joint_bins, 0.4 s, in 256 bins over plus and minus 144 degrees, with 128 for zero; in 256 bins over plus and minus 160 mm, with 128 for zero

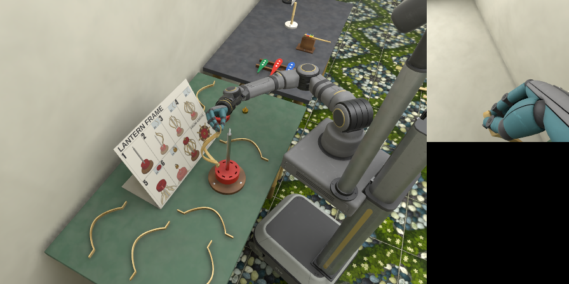R joints 28 96 87 98 14 45 -40, 327 368 305, -84 54 -6, 46 77 45, 0, tips 18 36 104, 18 47 106, 7 43 104. Torso joints 582. Base. Camera -162 863 1066, 46 -44 -77, -69 -72 0

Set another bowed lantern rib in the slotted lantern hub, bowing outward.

128 128 128 128 128 128 129 0 128 128 128 128 128 128 128 128 128 128 128 128 128
